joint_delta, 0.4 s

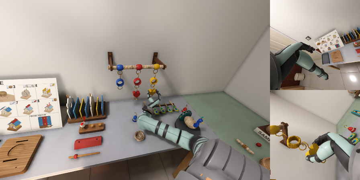R joints 6 46 -15 98 79 108 -14, 442 -538 193, 80 -44 41, -49 -87 3, 40, tips 13 12 105, 18 63 106, 3 65 106. L joints 146 72 -76 86 157 -135 100, 391 200 635, 0 0 -100, -100 0 0, 81, tips 13 10 103, 18 -89 104, 3 -89 105. Torso joints 257. Base. Head -41 31. Camera 118 -60 600, 58 -57 -58, -66 -75 7

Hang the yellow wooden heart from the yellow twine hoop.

R505509504507572474460485t501512498i499493498m501496498 L501501500501501500501500 E501500
